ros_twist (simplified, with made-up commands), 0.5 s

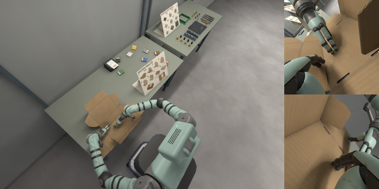R 490 -21 792, 15 1 -99, 9 100 3, 81, tips 13 -11 102, 18 89 104, 3 90 105. L 523 128 794, 0 -4 -100, -17 99 -4, 81, tips 13 31 89, 18 -110 90, 4 -111 90. Base. Camera 203 233 2045, 22 -44 -87, -78 -61 11

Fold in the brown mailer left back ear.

right_twist: {linear: {x: 0.000, y: 0.000, z: 0.000}, angular: {x: 0.00, y: 0.00, z: 0.00}}
right_gripper: {position: 0.073}
right_thumb: {thumb_x: 0.000, thumb_y: 0.000, thumb_z: 0.000}
right_index: {index_x: 0.000, index_y: 0.000, index_z: 0.000}
right_middle: {middle_x: 0.000, middle_y: 0.000, middle_z: 0.000}
left_twist: {linear: {x: -0.051, y: 0.065, z: 0.040}, angular: {x: 0.02, y: -0.03, z: 0.04}}
left_gripper: {position: 0.081}
left_thumb: {thumb_x: -0.002, thumb_y: -0.024, thumb_z: 0.017}
left_index: {index_x: 0.000, index_y: 0.028, index_z: 0.022}
left_middle: {middle_x: 0.000, middle_y: 0.026, middle_z: 0.020}
cmd_vel: {linear: {x: 0.000, y: 0.000}, angular: {z: 0.000}}
